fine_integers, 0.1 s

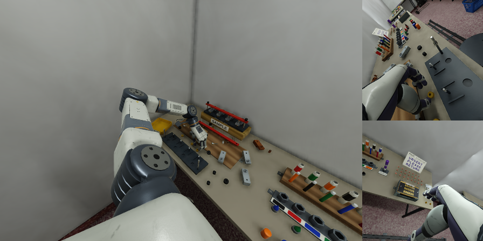R 341 -497 433, 0 0 -100, 100 0 0, 96, tips 15 -12 123, 21 106 124, 4 106 125, -13 107 122, -28 104 102. L 382 509 40, 0 0 -100, -30 95 0, 28, tips 15 -25 125, 23 -68 125, 7 -68 125, -10 -40 66, -21 -39 60. Base. Head 67 36. Camera 85 80 611, 32 74 -59, 92 -40 0
34131,-49668,43312,-22208,-22219,-7,9600,1493,-1203,12306,2112,10564,12424,394,10632,12532,-1255,10668,12163,-2814,10436,10223,38176,50921,3992,-4795,31039,17,2804,1460,-2522,12451,2327,-6841,12493,675,-6812,12532,-966,-4017,6635,-2133,-3875,5968,0,0,0,11642,6304

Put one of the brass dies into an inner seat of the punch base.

34123,-49676,43309,-22208,-22219,-8,9600,1492,-1200,12307,2112,10562,12425,393,10631,12533,-1256,10666,12164,-2815,10434,10224,38148,51114,3382,-4804,31035,31,2785,1478,-2546,12422,2326,-6860,12497,679,-6829,12538,-968,-4021,6652,-2118,-3873,5970,6,-3,2,11631,6304
